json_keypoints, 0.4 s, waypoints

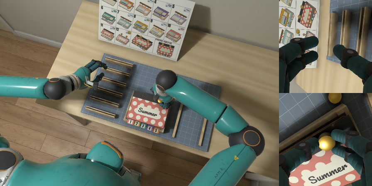R 444 -121 904, 0 0 -100, -48 -88 0, 16, tips 0 -17 146, 12 16 146, -12 16 146. L 467 147 975, 69 -33 -64, -69 -2 -73, 20, tips 0 19 146, 12 -18 147, -12 -18 147. Base. Camera 164 -121 1839, 29 10 -95, 31 -95 0
{"right": {"points": [444.0, -120.7, 1024.3, 452.9, -104.9, 904.3, 435.8, -136.5, 904.3], "thumb": [0.0, -17.1, 145.6], "index": [11.5, 15.9, 146.5], "middle": [-11.5, 15.9, 146.1]}, "left": {"points": [383.7, 185.7, 1051.9, 453.0, 146.2, 960.0, 480.6, 147.1, 989.2], "thumb": [0.0, 19.5, 145.8], "index": [11.5, -17.7, 146.8], "middle": [-11.5, -18.0, 146.8]}, "base": [0.0, 0.0, 0.000]}

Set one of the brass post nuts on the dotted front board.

{"right": {"points": [443.8, -123.3, 1022.7, 454.9, -122.1, 902.7, 434.0, -124.9, 902.6], "thumb": [0.0, -8.5, 142.5], "index": [11.5, 10.0, 144.0], "middle": [-11.5, 8.5, 143.6]}, "left": {"points": [383.8, 185.4, 1052.6, 453.2, 145.8, 960.8, 480.7, 146.7, 990.1], "thumb": [0.0, 20.0, 145.9], "index": [11.5, -17.8, 146.8]}, "base": [0.0, -0.2, 0.000]}
